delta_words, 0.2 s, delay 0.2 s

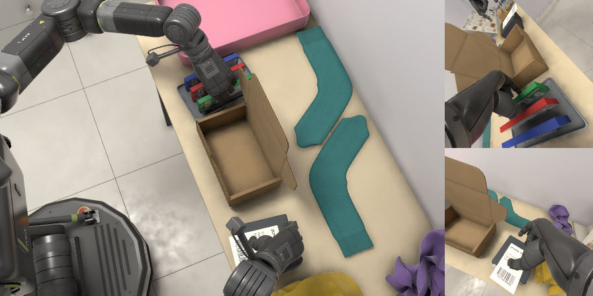R 102 1048 199, -18 91 36, 92 2 40, 40, tips 15 9 125, 15 85 125, 6 43 75, -10 40 66, -21 39 60. L -9 1147 577, 21 97 12, -49 0 87, 11, tips 15 -28 124, 15 -65 125, 6 -44 74, -10 -40 66, -21 -39 60. Base. Camera 1206, 0 94 35, 100 0 0

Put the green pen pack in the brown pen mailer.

R right 0 close 1t500500500i500500500m501500499r500500500l499500500 L right 0 close 8t500494500i500506500m500500500r500500500l500500500 B500500500
